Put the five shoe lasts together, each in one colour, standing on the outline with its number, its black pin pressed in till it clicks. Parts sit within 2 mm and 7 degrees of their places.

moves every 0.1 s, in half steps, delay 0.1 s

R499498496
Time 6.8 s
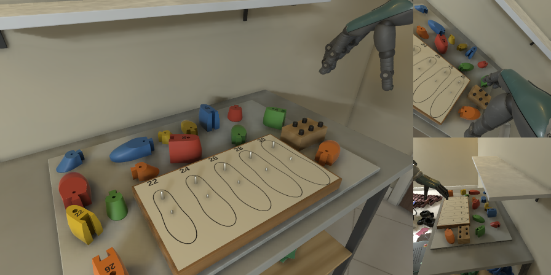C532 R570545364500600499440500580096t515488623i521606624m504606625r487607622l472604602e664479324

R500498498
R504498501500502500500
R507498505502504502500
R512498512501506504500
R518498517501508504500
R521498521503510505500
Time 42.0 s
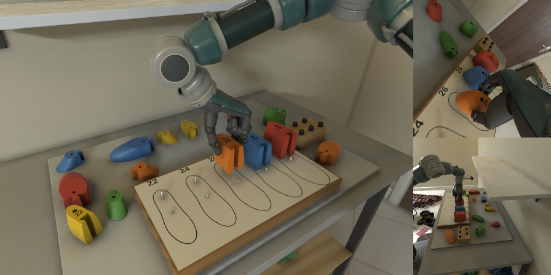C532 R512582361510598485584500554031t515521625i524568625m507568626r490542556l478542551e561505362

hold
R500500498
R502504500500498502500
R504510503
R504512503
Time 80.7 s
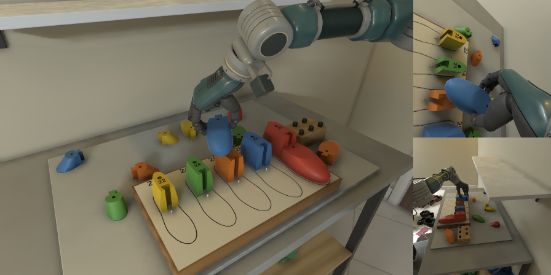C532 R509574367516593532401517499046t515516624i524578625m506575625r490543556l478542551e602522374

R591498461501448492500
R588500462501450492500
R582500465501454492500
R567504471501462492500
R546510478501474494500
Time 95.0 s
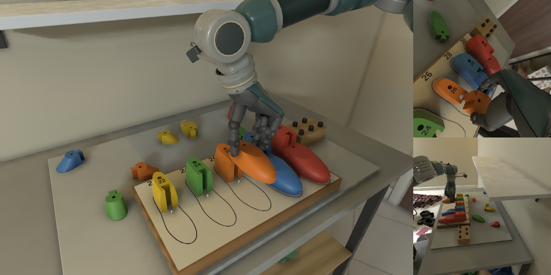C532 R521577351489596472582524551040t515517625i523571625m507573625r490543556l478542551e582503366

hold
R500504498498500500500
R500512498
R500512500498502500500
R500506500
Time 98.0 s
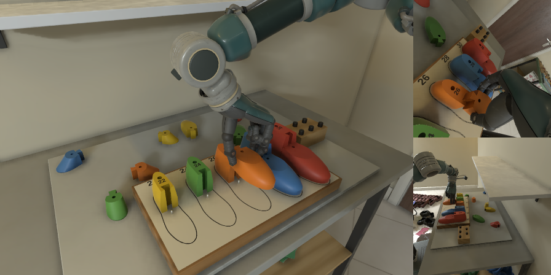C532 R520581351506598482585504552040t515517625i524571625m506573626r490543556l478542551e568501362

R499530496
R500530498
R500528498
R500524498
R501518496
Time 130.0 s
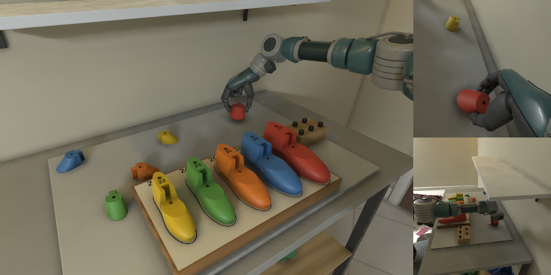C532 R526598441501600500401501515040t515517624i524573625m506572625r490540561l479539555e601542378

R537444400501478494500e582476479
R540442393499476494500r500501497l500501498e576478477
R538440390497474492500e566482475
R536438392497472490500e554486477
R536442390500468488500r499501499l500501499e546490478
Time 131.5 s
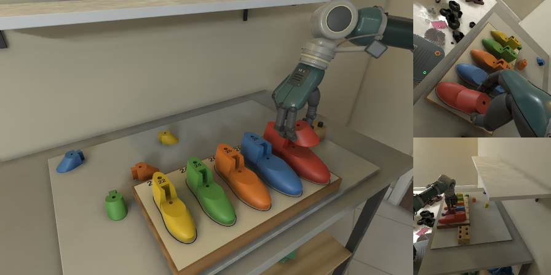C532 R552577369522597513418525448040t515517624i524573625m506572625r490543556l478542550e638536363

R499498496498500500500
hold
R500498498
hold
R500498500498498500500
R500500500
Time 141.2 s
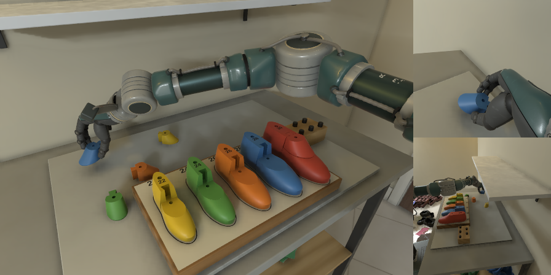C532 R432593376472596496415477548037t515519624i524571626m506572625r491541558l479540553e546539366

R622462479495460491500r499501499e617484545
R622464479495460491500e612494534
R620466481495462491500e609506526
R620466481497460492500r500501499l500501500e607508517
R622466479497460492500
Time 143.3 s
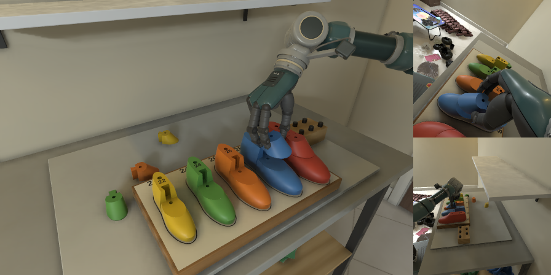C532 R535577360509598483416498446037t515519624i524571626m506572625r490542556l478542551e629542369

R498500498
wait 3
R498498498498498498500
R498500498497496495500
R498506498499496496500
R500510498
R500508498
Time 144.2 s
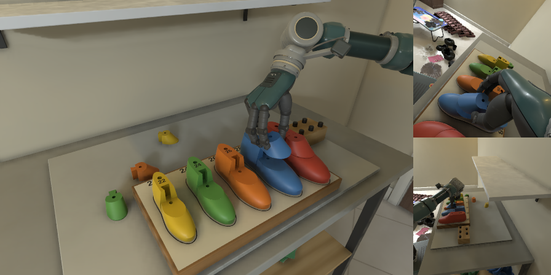C532 R535578360511598482417499444037t515519624i524571626m506572625r490542556l478542551e627542370

R498506498
R497502495500500502500
R497500495497500504500
R498500498495500509500e513500494
R500502500492500513500
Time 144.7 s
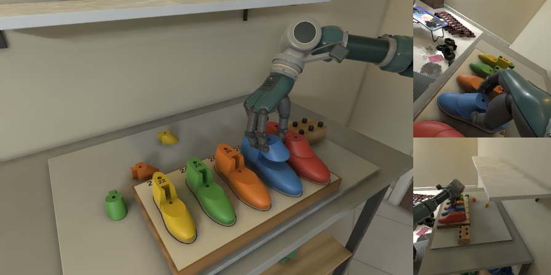C532 R534579360510598481417498444037t515519624i524570626m506571625r490542556l478542551e627543370

R502502500492500513500
R502502500495500509500
R502502500495500509500
R502504500495500509500
R504504501495500509500
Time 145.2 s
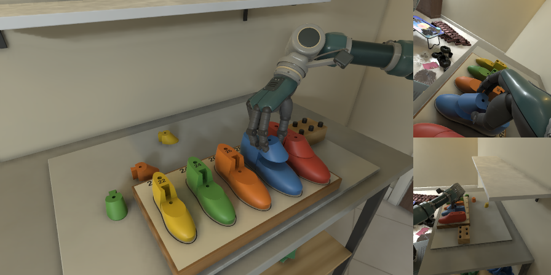C532 R534580361500597475418486445037t515519624i524570626m506571625r490542556l478542551e630544368

R504504501495500507500
hold
hold
hold
R503506496497500504500
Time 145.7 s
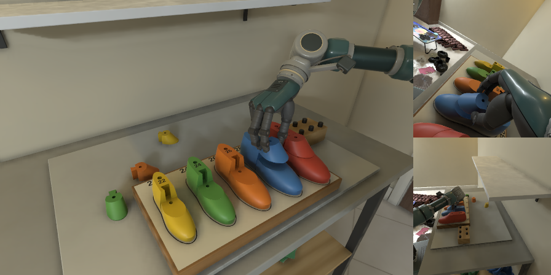C532 R535581361495596472419480445037t515519624i524570626m506571625r490542556l478542551e632545367

R504514499495498507500
R502520498
R500520498
R499516496500500500500
R501510496
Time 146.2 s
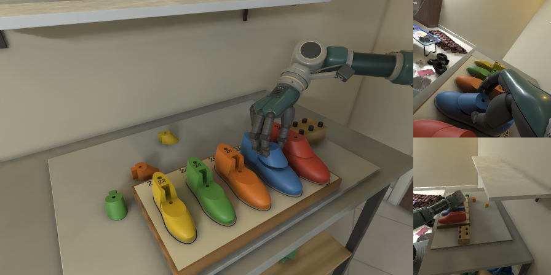C532 R535585361492595469420476445037t515519624i524570626m506571625r490542556l478542551e633547367

R501504496
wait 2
Rt501512498i500494499m500494499
R501500496t499500500i500499500m500499500
Rt500499500i500501500m500501500
R501498496t500499500i499502500m500502500
Rt500499500i500502500m500502500
R498492498t500498500i500503500m500503500
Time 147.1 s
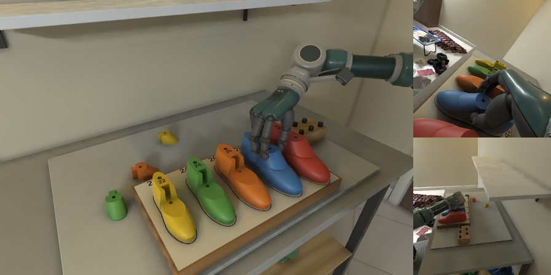C532 R535586361492595469420476445041t515517625i524572626m506573626r490542556l478542551e634547367

R496474497500502500500t500493500i500509500m500508500r500499502l500499501
R490456499502506500500t500492500i500511500m500510500r500498506l501498505
R478456499504514501500l500499504
R464466499506524501500t501498500l500499503
R449482501510534499500r500500502l500500502
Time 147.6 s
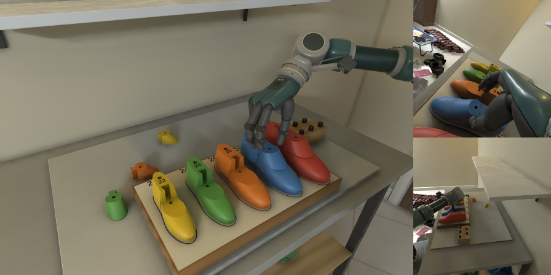C532 R533579361490595471417476449060t514509625i524583626m506583626r490540561l478540555e633546367

R437494501512542498500r500500502e487484506
R433500500513546496500r500500502l501500502
R435498501511544495500r500500502
R439498501510540497500r500500502l500500502
R443500500510538497500
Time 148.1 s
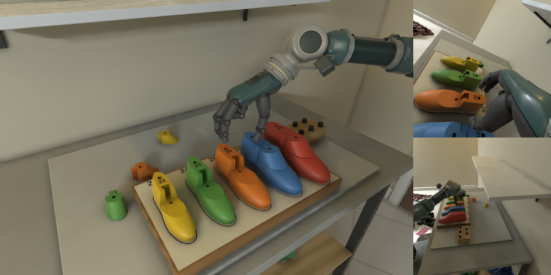C532 R517577363485598485403482481061t515509625i524584626m506584626r490540564l479540558e628542370

R447502500509536495500
R447504500509536495500l501499501
R447504500509536495500
R445506500507538495500
R441510502507540493500e419472513
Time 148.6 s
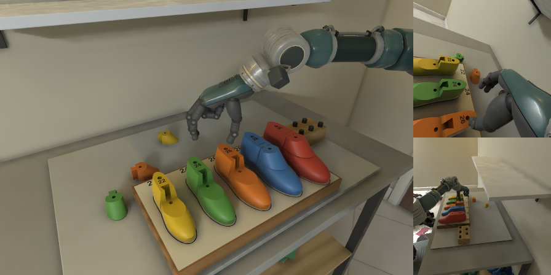C532 R502578364487599498402487513061t515509625i524584626m506584626r490540566l479539560e614536374

R435516503507544491500
R431518502509548491500
R431522500507548491500
R431526500505550491500
R435526501505546491500
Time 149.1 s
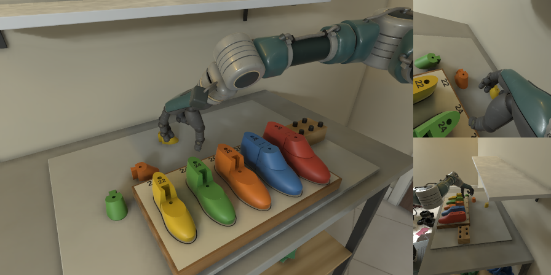C532 R485582366496600508414493550061t515509625i524584626m506584626r490540566l479539560e587530377

R460516498505528493500
R488504498503510496500
R502498498500502500500
hold
hold
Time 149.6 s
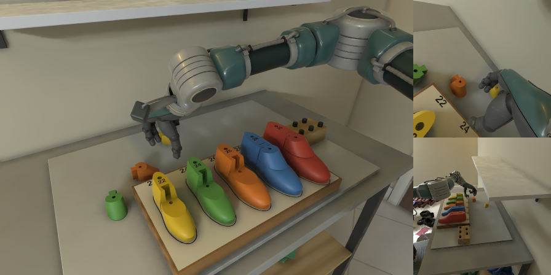C532 R476586367503599510427495568061t515509625i524584626m506584626r490540566l479539560e571530375

R495504495500502500500e492494497
R489508492499506496500e477484491
R479514489495510491500e458472482
R470516486494516489500e441462471
R463514489496522487500e427452457
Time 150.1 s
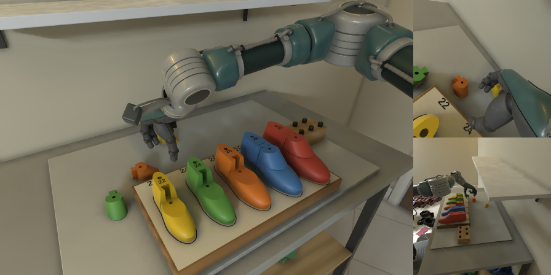C532 R474588366507599508430499571061t515509625i524584626m506584626r490540566l479539560e566526373

R460508494500526488500e423446446
R460496500503530492500e424446439
R463484505507530497500e431448433
R467478505508526499500e444458437
R473476506508520501500e457470449
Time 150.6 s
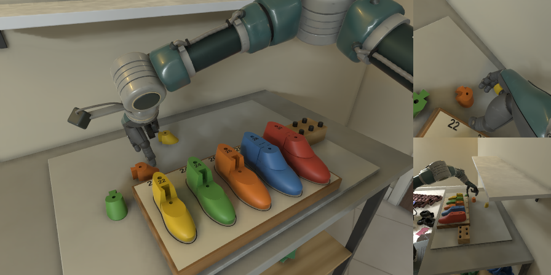C532 R464589365517598504450505586061t515509625i524584626m506584626r490540566l479539560e547512358

R483482504506514503500e473482466
R494492501504506503500
hold
hold
hold
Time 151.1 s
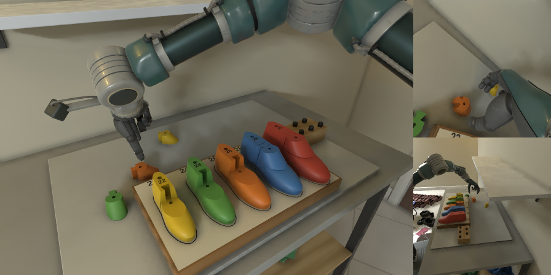C532 R460586367516598507459500591061t515509625i524584626m506584626r490540566l479539560e541507350

R503532496m500499500e495530518
R507564497502498500500t500504500i500496500m500495500e495560534
R504574499e497574536
R502564500t500504500i500496500m500495500e498572530
R500544498t500504500i500495500m500494500e497558522
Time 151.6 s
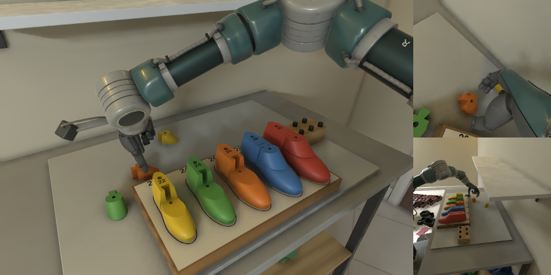C532 R461597367516598507458500591055t515511625i524581626m506581626r490540566l479539560e541517356

R502526498t500504500i500495500m500494500e498534512
R501512496t500504500i500495500m500494500e497516504
R501504496t499504500i500494500m500494500e498508502
Rt499505500i500494500m500494500
Rt500505500i500494500m500497500
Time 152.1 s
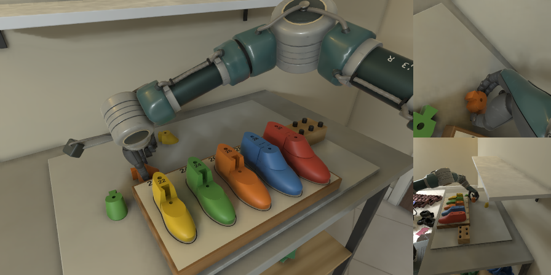C532 R461603367516598508458500591041t515517625i524574626m506572626r490540566l479539560e540525359

Rt500500499i500493500m500500499
Rt500505499i500497499m500497499
Rt501515497i499494498m500492497r500500498l500501498
Rt502524495i499492497m500489497r500500497l500500497
R501496496t502519496i499492498m500492497r500500497l501500497
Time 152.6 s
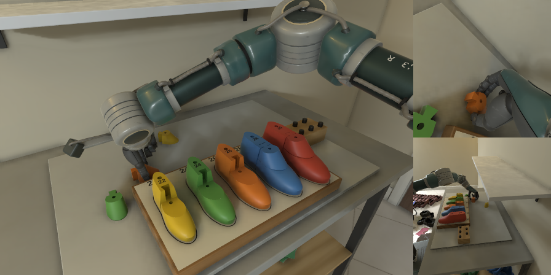C532 R461603367516598508458500591037t515518624i524569626m506569625r490540565l479539559e540525359

R509478495498506498500t501518497r500500497l501500497
R519458495498514498500m500491497r500500497
R535440493496528497500r500500497l500500498
R552432489492540497500t501519496i499491498r500500497l500500498
R565428487490548497500t502520496m499490497l500500498e526460502
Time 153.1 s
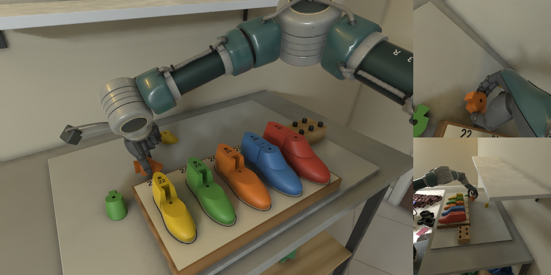C532 R465596366518598504469502595035t515519624i524569625m506569625r490540561l479539555e543521359

R569430486490552497500t502523495i498490498m499489497r500501497l500501498e530458500
R571438486490552499500t502524494i498489497m499488496
R573452482490552499500i498488497l500501499
R576468481490554499500r499501499l500501499e539476510
R578480477492554501500e542466504
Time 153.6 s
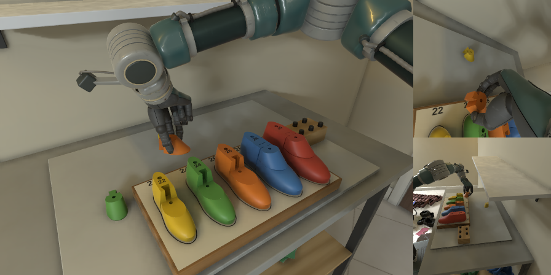C532 R484579362516598487515510598035t515519624i524569626m505569625r490541557l479540552e552511361

R578490475492554503500e549472509
R580496475492554503500r500502499l500501499e556488518
R580500475492554503500e560496521
R580500475493552505500e563484513
R576500475495550505500e564474503
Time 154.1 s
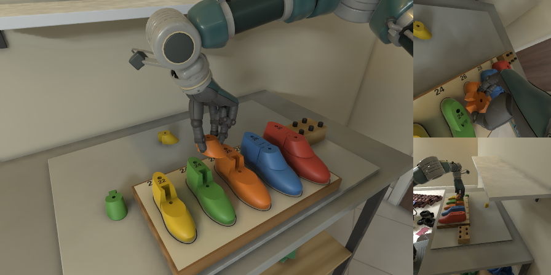C532 R504576356503597475559518578035t515519624i523569626m505569625r490543556l478542551e566506364

R568502475495544505500e560484505
R551510481495534503500e547498509
R532514488496522501500
R515510492498512500500
hold
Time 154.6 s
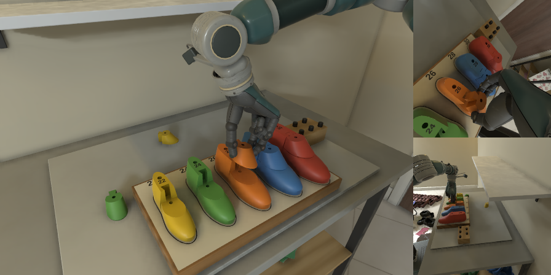C532 R520578351490595472582524553035t515519624i523569626m505569625r490543556l478542551e580502366

hold
hold
R500500498500496498500
R498502498501492496500
R499506496
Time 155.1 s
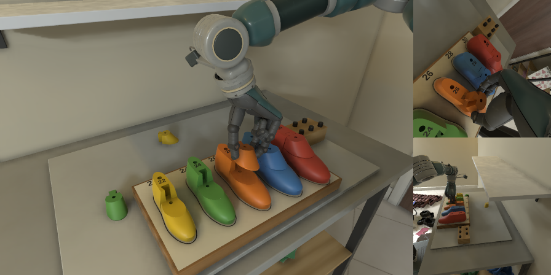C532 R520579351491596472582523552035t515519624i523569626m505569625r490543556l478542551e581502366

R499510496500498500500
R500510498
R500506500
R502502500500500498500
R502500500503500496500t501523494
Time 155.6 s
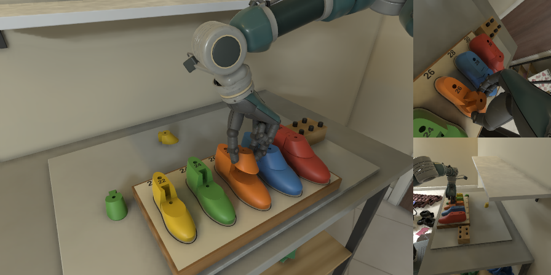C532 R520581351492596472581523554035t515519624i523569626m505569625r490543556l478542551e579503366

R500500498507500491500
R499500496510500487500
R496500497508500487500
R496502499505500491500
R498502498505500491500
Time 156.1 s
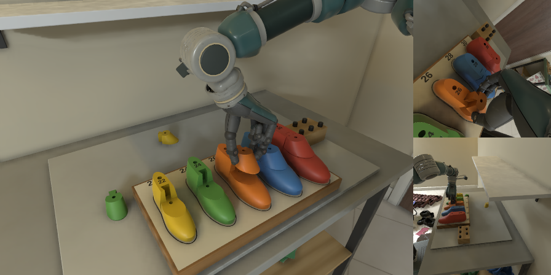C532 R520581351500597477583513555035t514519624i523569625m505569625r490543556l478542551e574502365

R497504495507500491500
R495504493507500491500
R497504493505500493500
hold
hold
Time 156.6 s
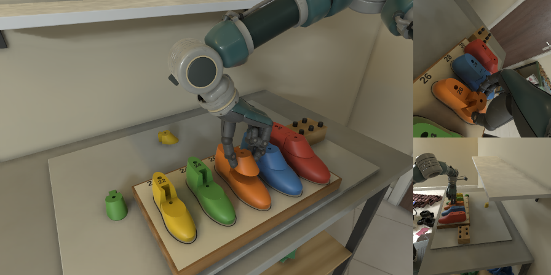C532 R520583351508598482583504555035t514519624i523569625m505569625r490543556l478542551e568502363

hold
R497506495503504494500
R495514495507506491500
R495520495505504493500
R498520498
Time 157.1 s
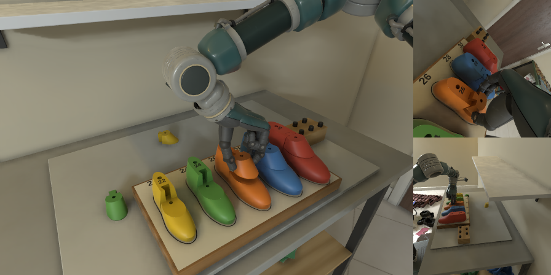C532 R519585351511598485585499553035t514519624i523569626m505569625r490543556l478542551e564503362

R502516498
R500510498
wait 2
R501502496
Rm500487495
Rt501518497i499491498m500490497
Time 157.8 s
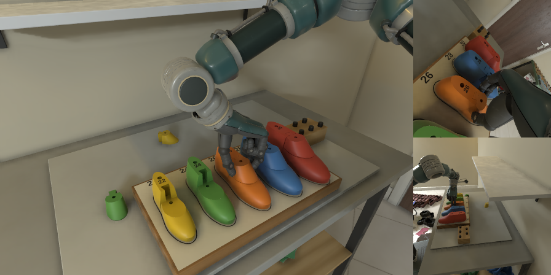C532 R519588351512598485585498553035t514519624i523569626m505569625r490543556l478542551e562505362

R501500496t500506499i500497499m500497499
Rt500499500i500501500m500501500
Rt500499500i500502500m500502500
R500498498t500499500i500502500m500502500
R500496498t500498500i500502500m500502500
R498492498t500495500i500507500m500507500r500499501l500499501
R496478497500496500500i500508500m500508500r500499502e503484490
R492462499502488502500t501498500r500498506l501498505e505466479
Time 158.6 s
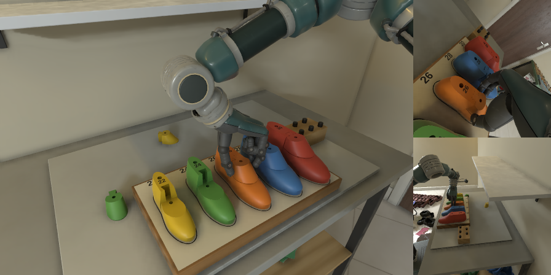C532 R519587351512598484585498553047t514514624i524575626m505576625r490543556l478541551e563504362

R486460502501474504500m501503500r500499504l501499504e504460474
R479468503499462504500t501501500r500497504l501499506e503470480
R473478504499454504500r500499505
R467486503499450506500l501499503
R464490497499448506500r500501503l500500502
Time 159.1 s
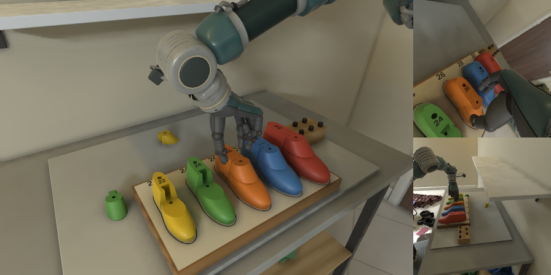C532 R514578352513598488564501577052t515513624i524579626m506580625r490540564l479539558e564497357

R461494492499448506500l500500501
R457500490497448506500
R457502490497448506500
R457502488497450504500
R455502487495450503500
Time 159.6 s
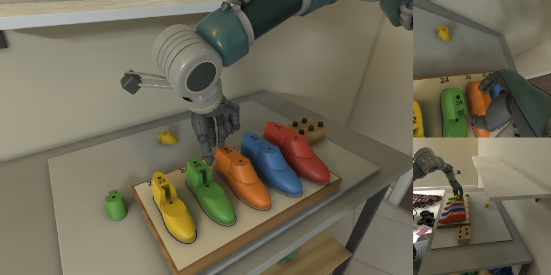C532 R503578351513599492520506598051t515513624i524579626m506580625r490540566l479539560e563497358

R455504487495448505500
R457502490495448505500
R457502490495448503500
R457502490494448501500
R457502490494448501500
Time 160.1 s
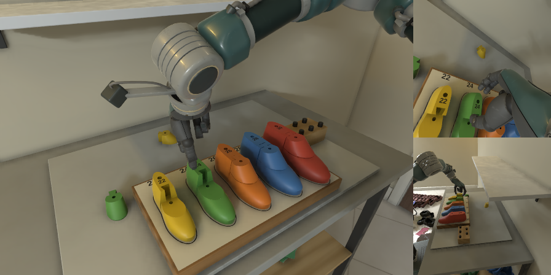C532 R491579349514599493471511595051t515513624i524579626m506580625r490540566l479539560e563501360

R457502490494450501500
R457502490494450501500
R457502490494448501500e498520512
R455502489494448501500
R455504487494448499500
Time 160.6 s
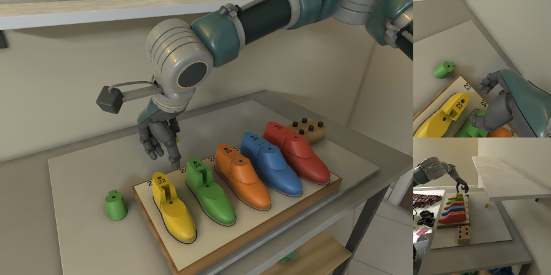C532 R479579347517598494430516570051t515513624i524579626m506580625r490540566l479539560e563507364

R457506488494448497500
R457508488494448497500
R457510488496448497500
R457512488496448497500e473534502
R460514486496448497500e470536500
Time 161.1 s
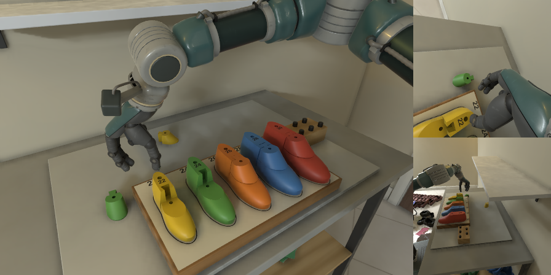C532 R467582345521598499406521529051t515513624i524579626m506580625r490540566l479539560e558515366

R460518486496448497500e466542497
R462522486497448495500e460546494
R462526486497448495500e457548490
R466530487497450495500e457550488
R469534488499454496500e458548484
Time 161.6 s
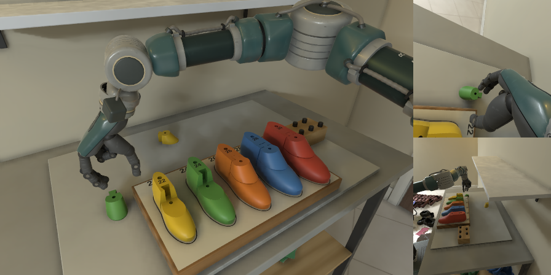C532 R456588342524597506405525481051t515513624i524579626m506580625r490540566l479539560e548526364

R477532491500464498500e466538485
R485528492500476500500e475528488
R495516495500488500500
R498506498
hold
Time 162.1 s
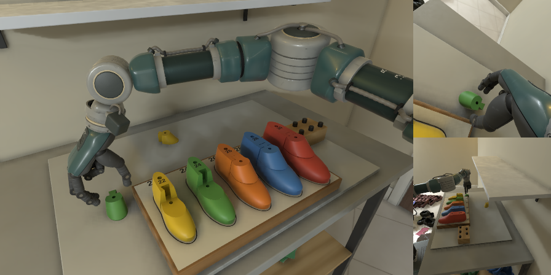C532 R452594341524597511413526459051t515513624i524579626m506580625r490540566l479539560e541534361

hold
R502514498
R502526500
R502532500
R500528498
R501520496
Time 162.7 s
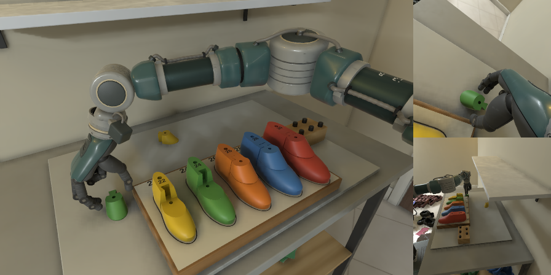C532 R452599341524597511413526459051t515513624i524579626m506580625r490540566l479539560e541537362

R501510496
R500504498
hold
hold
hold
